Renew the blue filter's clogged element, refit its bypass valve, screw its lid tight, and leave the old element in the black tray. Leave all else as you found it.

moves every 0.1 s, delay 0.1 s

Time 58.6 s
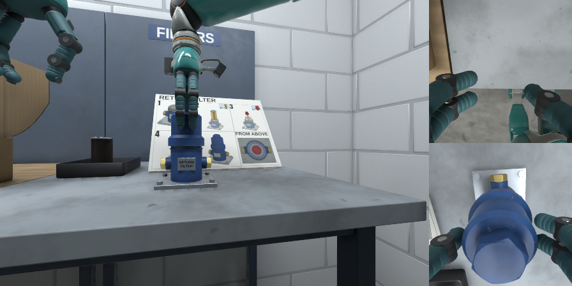C500 R487492335500600500528500404067t500457645i512541646m488541646e555433304 L435475307500600500599500513046t500532645i512469646m488469646e382440259 E493500

R500500500500442500500
R500500500501442500500
R500500500501441500500e501507504
R500500500501441500500e500503502
R500500500500441500500
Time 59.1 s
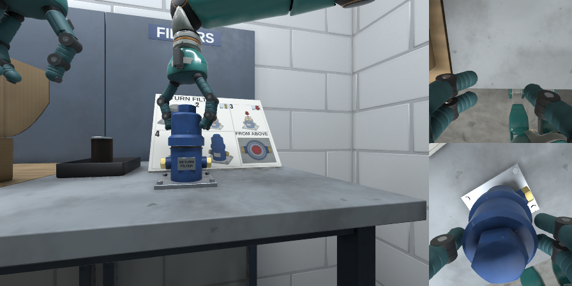C500 R487492335500600500600500493067t500457645i512541646m488541646e556438307 L435475307500600500599500513046t500532645i512469646m488469646e382440259 E493500

R500500500500441500500
R500500500500441500500
R500500500501441500500e500506503
R500500500501442500500
R500500500501442500500
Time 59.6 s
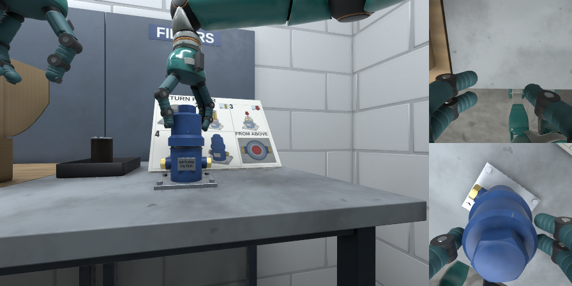C500 R487492335500600500551500586067t500457645i512541646m488541646e556443309 L435476307500600500599500513046t500532645i512469646m488469646e382440259 E493500

R500501500500441500500
R500500500500441500500
R500500500501441500500e498504502
R500499500501441500500
R500499500500445500500
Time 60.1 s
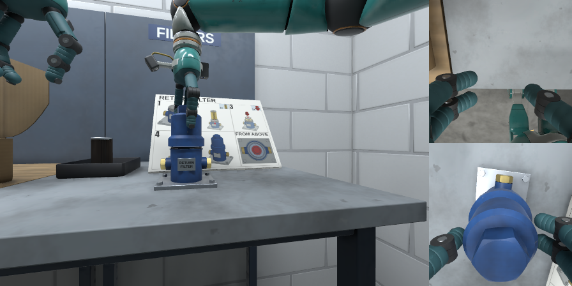C500 R487492335500600500455500589067t500457645i512541646m488541646e556447310 L435476307500600500599500513046t500532645i512469646m488469646e382440259 E493500

R500500500500452500500
R500500500501465500500t500505500i500495500m500495500
R500500500500483500500
Rt500505500i500495500m500495500
Rt500500501i500500501m500495500
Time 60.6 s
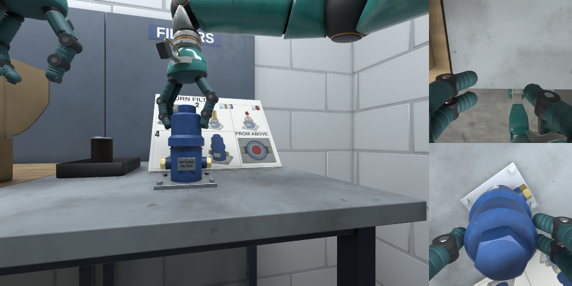C500 R487491335499600500406500535061t500460645i512538646m488538646e556449311 L435475307500600500599500513046t500532645i512469646m488469646e382440259 E493500

Rt500505500i500496500m500496500
Rt500520496i500485498m500486498
Rt500534490i500474494m500476495
Rt500538486i500471492m500472492
Rt500538486i500469492m500470492
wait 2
R499500500500517499500
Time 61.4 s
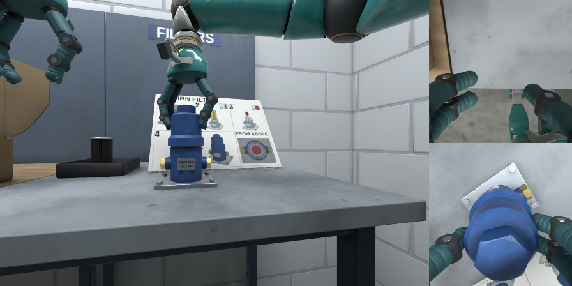C500 R487492335499600500407499536056t500463645i512536647m488536646e556449311 L435475307500600500599500513046t500532645i512469646m488469646e382440259 E493500

R499500500500535499500
R499500500500548500500
R499500500499555500500
R499500500499558500500
R499500500500559500500e500491497
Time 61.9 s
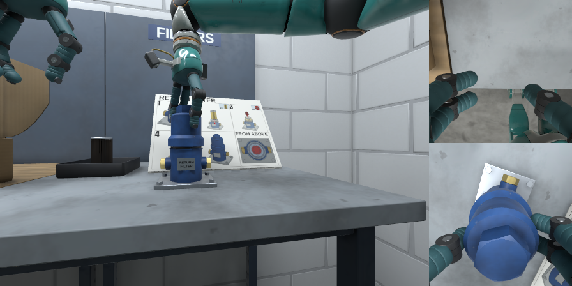C500 R487492335500600500468500595056t500463645i512536647m488536646e556447311 L435475307500600500599500513046t500532645i512469646m488469646e382440259 E493500

R499500500499559500500
R499500501499559500500
R500500501499559500500e500491496
R500500501499559500500
R500500501499559501500
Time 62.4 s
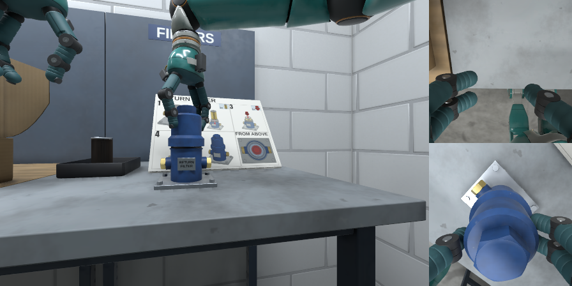C500 R487491335500600500571499571056t500463645i512536647m488536646e556442309 L435475307500600500599500513046t500532645i512469646m488469646e382440259 E493500

R500500501499559501500
R500500501499559501500e500490496
R500500501499559500500
R501500501500559501500
R501500501500559501500
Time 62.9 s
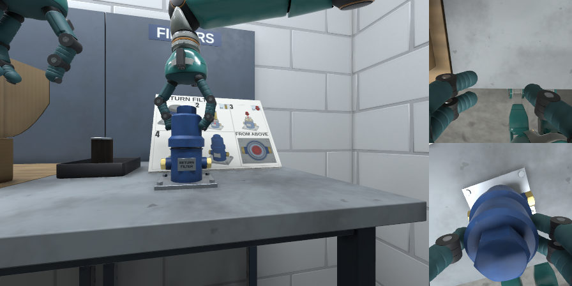C500 R487492335501600500595500468056t500463645i512536647m488536646e556438307 L435476307500600500599500513046t500532645i512469646m488469646e382440259 E493500

R501500500500559501500e500490495
R501500500500559501500
R501500500500559501500
R501500500500559501500e499488493
R501500500500559500500
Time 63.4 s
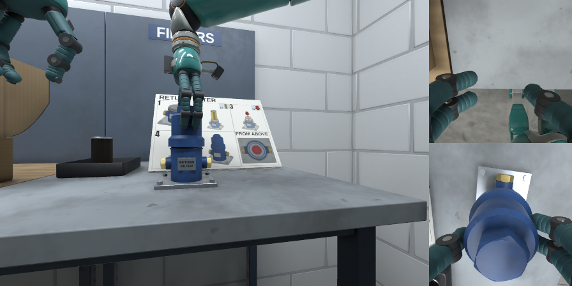C500 R487492335500600500514500401056t500463645i512536647m488536646e554432304 L435475307500600500599500513046t500532645i512469646m488469646e382440259 E493500

R501500499500559500500
R501500499500559500500
R500500499500558500500
R500500499500558500500e495486490
R500500499500559500500
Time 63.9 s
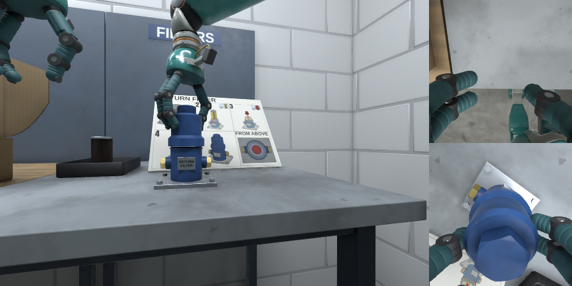C500 R487492335500600499424499435056t500463645i512536647m488536646e553428301 L435475307500600500599500513046t500532645i512469646m488469646e382440259 E493500

R500500499500559499500
R500500499500556499500
R500500499500545500500
R499500499500532500500
R499500499500525499500e485484484
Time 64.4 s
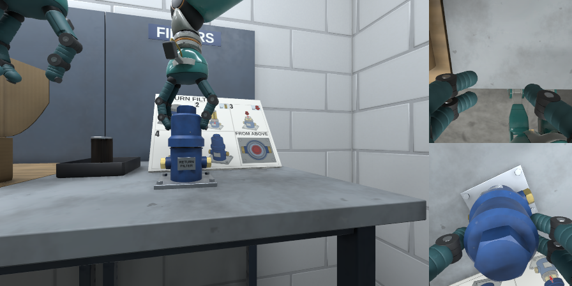C500 R487492335499600500405500530056t500463645i512536647m488536646e550421295 L435475307500600500599500513046t500532645i512469646m488469646e382440259 E493500

R499500500500517499500e483483482
hold
R499500500500501500500
hold
Rt500533490i500474494m500475494
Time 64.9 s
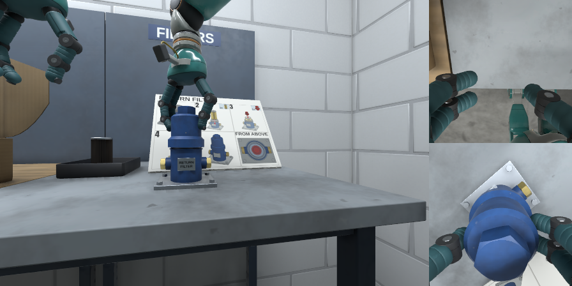C500 R487492335500600500410500545056t500463645i512536647m488536646e545417291 L435476307500600500599500513046t500532645i512469646m488469646e382440259 E493500

Rt500514497i500489498m500489498
Rt500499500i500501500m500501500
Rt500498500i500502500m500502500
Rt500498500i500503500m500503500
Rt500497500i500504500m500504500
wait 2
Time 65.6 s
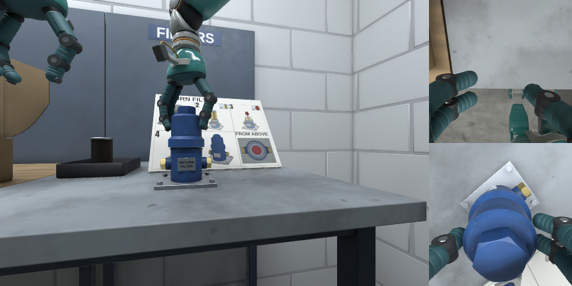C500 R487492335500600500410500544065t500458645i512541647m488540646e545417291 L435475307500600500599500513046t500532645i512469646m488469646e382440259 E493500

R501500500500499500500
R501500500500487500500m500501500
R500500500500472500500e510510511
R500500500500457500500
R500500500500447500500e513517516
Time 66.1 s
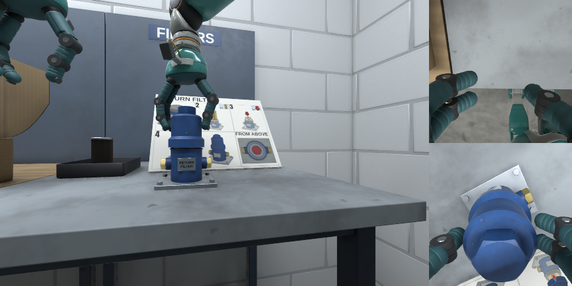C500 R487492335500600500400500507067t500457645i512541647m488541646e549420295 L435475307500600500599500513046t500532645i512469646m488469646e382440259 E493500

R500500500500443500500
R501500501500442500500
R500500500501441500500
R500500500501441500500
R500500500500441500500
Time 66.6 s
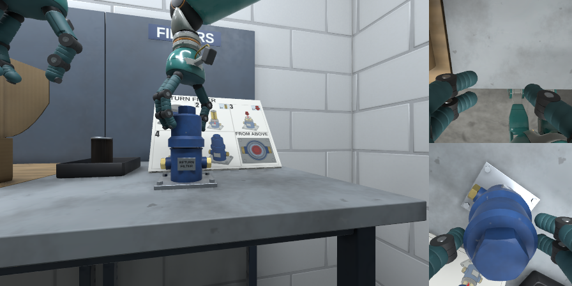C500 R487492335500600500440500420067t500457645i512541647m488541646e553427300 L435475307500600500599500513046t500532645i512469646m488469646e382440259 E493500

R500500500500441500500
R500500500501442500500
R500500500501442500500
R500500500500441500500e501509505
R500501500500441500500
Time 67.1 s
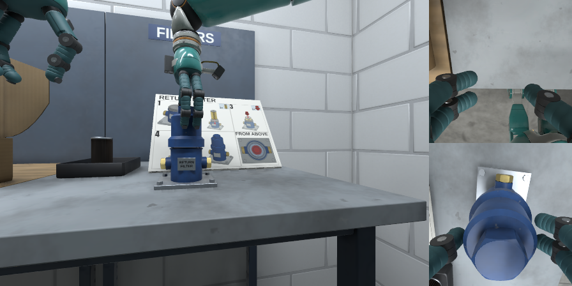C500 R487492335500600500554500416067t500457645i512541647m488541646e555434305 L435475307500600500599500513046t500532645i512469646m488469646e382440259 E493500

R500500500501441500500
R500500500501441500500
R500500500500442500500e500505503
R499501500500442500500
R500500500501441500500e500504502
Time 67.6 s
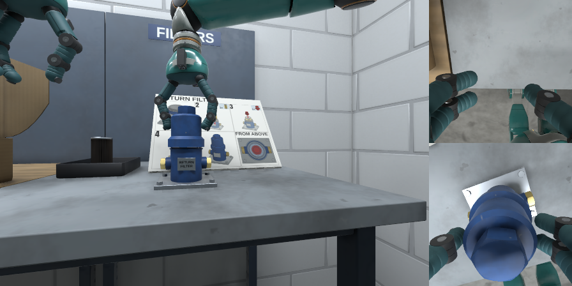C500 R487492335500600500599500510067t500457645i512541647m488541646e556439307 L435476307500600500599500513046t500532645i512469646m488469646e382440259 E493500

R500501500501441500500
R500499500501441500500
R500500500500441500500
R500500500500441500500
R500500500501442500500e499506503
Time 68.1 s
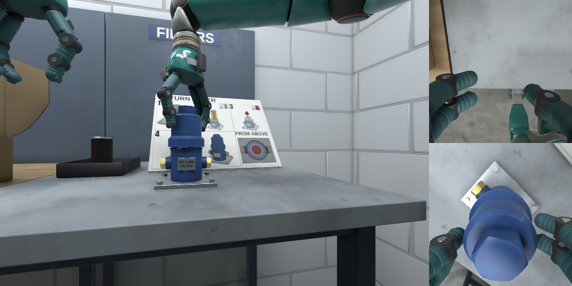C500 R487492335500600500535500594067t500457645i512541647m488541646e556444309 L435475307500600500599500513046t500532645i512469646m488469646e382440259 E493500

R500500500501442500500
R500500500500441500500
R500501500500441500500
R500500500501442500500e500506502
R500500499501448500500
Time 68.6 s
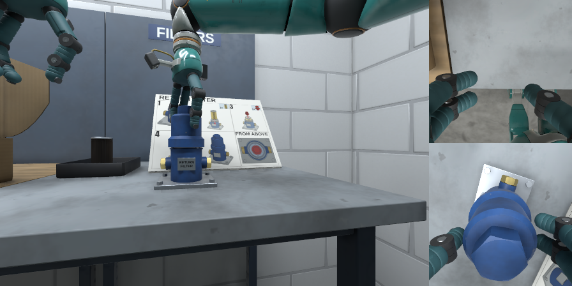C500 R487492335500600500440500580067t500457645i512541647m488541646e556447311 L435475307500600500599500513046t500532645i512469646m488469646e382440259 E493500

R500500500500457500500t500503500i500497500m500497500
R500501500500474499500t500505500i500495500m500495500
R500500500500490500500t500505500m500495500
R500500500500498500500t500505500i500495500m500495500
Rt500501500i500499500m500499500
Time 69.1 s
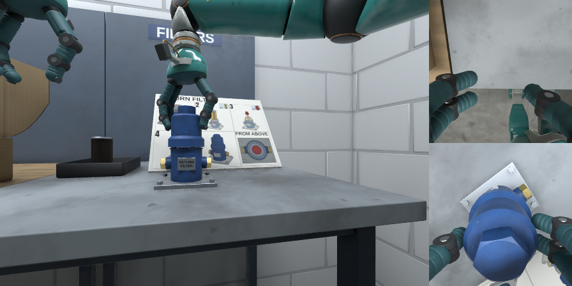C500 R487492335500600500408500539060t500461645i512538647m488537647e556449311 L435475307500600500599500513046t500532645i512469646m488469646e382440259 E493500

Rt500512499i500491499m500492499
R500500500t500526494i500481496m500481496
Rt500538487i500471492m500471492
hold
Rt500538486i500470492m500470492
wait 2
R500499500500515500500
R500500500500531500500e501494498
R499500500500545500500
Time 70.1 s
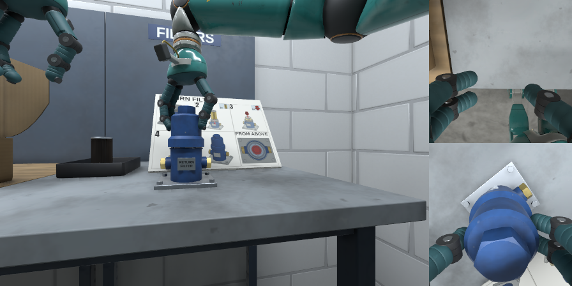C500 R487492335500600500415500553056t500463645i512536646m488536646e556448311 L435475307500600500599500513046t500532645i512469646m488469646e382440259 E493500

R499499500500554500500
R500499501499557500500
R500500501499558500500e501490496
R500500501500559500500
R500499501500559500500
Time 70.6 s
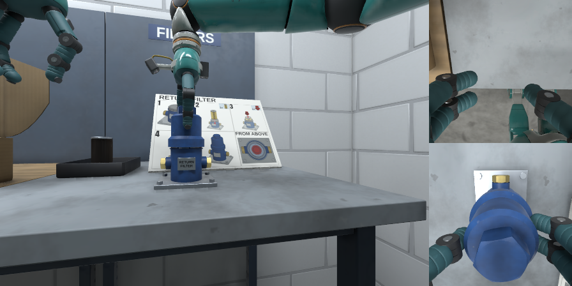C500 R487492335500600500500500600056t500463645i512536646m488536646e556444310 L435475307500600500599500513046t500532645i512469646m488469646e382440259 E493500

R500499501499558500500
R500500501499558500500
R500500500500559500500
R501499500500559501500e502488495
R501499500499558501500
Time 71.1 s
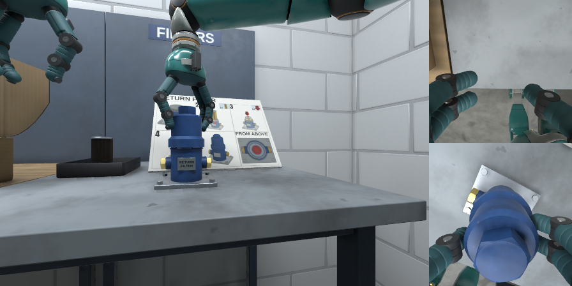C500 R487492335500600501589499545056t500463645i512536646m488536646e556440308 L435475307500600500599500513046t500532645i512469646m488469646e382440259 E493500

R501499500499558500500
R501499500499559500500
R501499500500559501500
R501500500500558501500e499488494
R501500500500558500500
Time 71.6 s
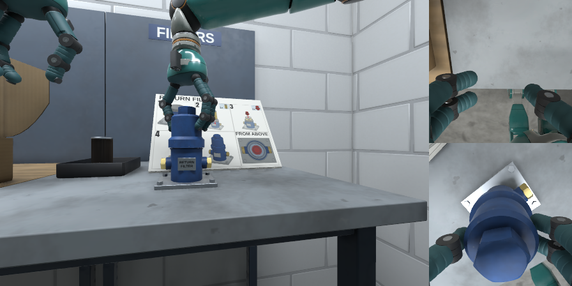C500 R487492335500600500586500450056t500463645i512536646m488536646e556436306 L435476307500600500599500513046t500532645i512469646m488469646e382440259 E493500

R500499499500559500500
R500499499500559501500
R500499499500558501500
R500499499500558500500e496487492
R500500499500558500500
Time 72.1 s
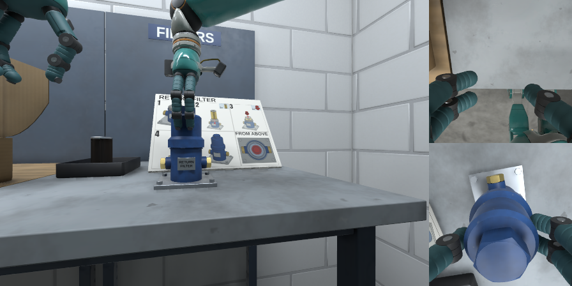C500 R487492335500600500483500401056t500463645i512536646m488536646e554429302 L435475307500600500599500513046t500532645i512469646m488469646e382440259 E493500

R500500499500558500500
R500499499500558500500
R500499499500557500500e493487490
R499500499500549500500
R499499500500540500500
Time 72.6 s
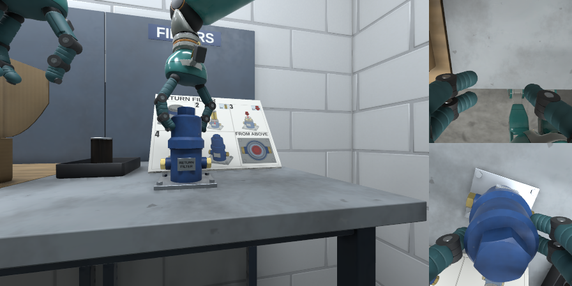C500 R487492335500600500405500467056t500463645i512536646m488536646e551423297 L435476307500600500599500513046t500532645i512469646m488469646e382440259 E493500

R499499500500534500500
R499500500500531500500
R500499500500528500500
R500499500500524500500
R499500500500520500500e493494493
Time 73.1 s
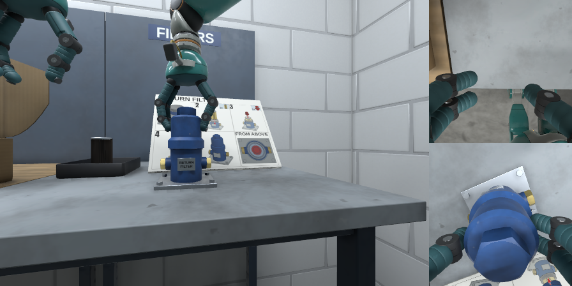C500 R487492335500600500403500525056t500463645i512536646m488536646e549420295 L435476307500600500599500513046t500532645i512469646m488469646e382440259 E493500

R499500500500518500500e488489487
R499500498500512500500
R498500497
hold
hold
R498500497499505500500t500520495i500484497m500485497
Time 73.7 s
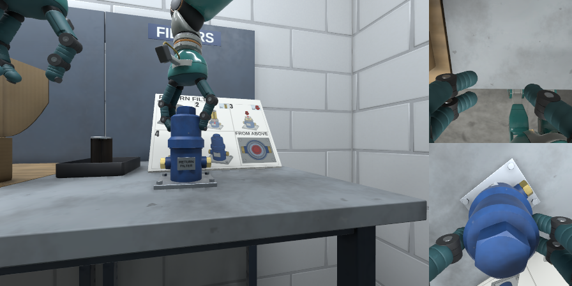C500 R488492336500600501408500540055t500463645i512537646m488535646e546417291 L435475307500600500599500513046t500532645i512469646m488469646e382440259 E493500

Rt500499500i500499500m500499500
Rt500499500i500501500m500501500
Rt500498500i500503500m500503500
R499500498t500498500i500504500m500503500
Rt500493500i500508500m500508500
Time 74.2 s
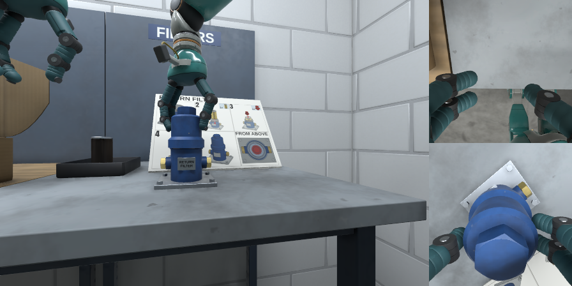C500 R487492335500600500410500544062t500459645i512540646m488538646e546417291 L435475307500600500599500513046t500532645i512469646m488469646e382440259 E493500

Rt500487500i500510500m500514500
Rt500490500m500511500
Rt500495500i500505500m500506500
hold
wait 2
R500494500
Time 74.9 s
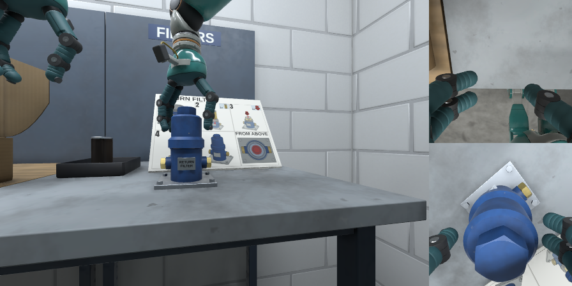C500 R487492335500600500410500544084t500449645i512550647m488550647e546417291 L435475307500600500599500513046t500532645i512469646m488469646e382440259 E493500

R500484500
R500474500
R500468500
R510467498500493500500e513494497
R527470494500482500500e535497502
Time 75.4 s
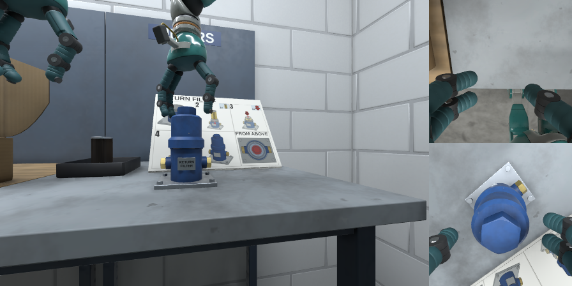C500 R488480335500600500410500543084t500449645i512550647m488550647e548414289 L435475307500600500599500513046t500532645i512469646m488469646e382440259 E493500

R544477491500474500500e555502506
R555486489500470500500e565510507
R558491488500469500500e567519507
R557493488500469499500e562524504
R550494490500474499500e549518497
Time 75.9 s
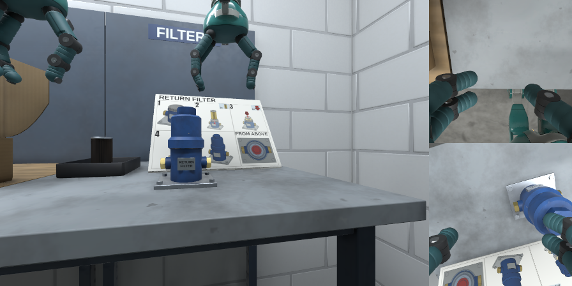C500 R511471330499600500400499499084t500449645i512550647m488550647e575418292 L435475307500600500599500513046t500532645i512469646m488469646e382440259 E493500

R537496492500481499500
R521497495500488499500
R508499498
R501500500499499500500
hold
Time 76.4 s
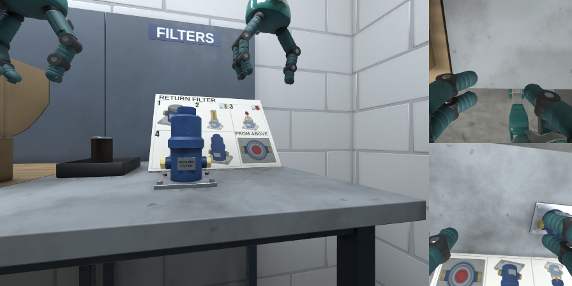C500 R528469326500600501405500468084t500449645i512550647m488550647e591424290 L435475307500600500599500513046t500532645i512469646m488469646e382440259 E493500

hold
hold
hold
hold
hold
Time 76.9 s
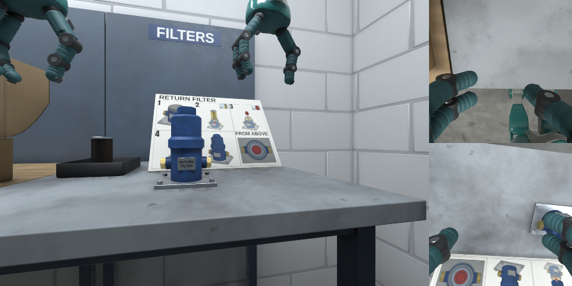C500 R528469326500600500405500468084t500449645i512550647m488550647e591424290 L435475307500600500599500513046t500532645i512469646m488469646e382440259 E493500

hold
hold
hold
hold
hold
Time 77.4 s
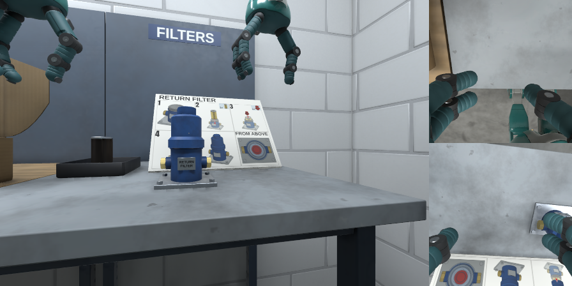C500 R528469326500600500405500468084t500449645i512550647m488550647e591424290 L435475307500600500599500513046t500532645i512469646m488469646e382440259 E493500

done
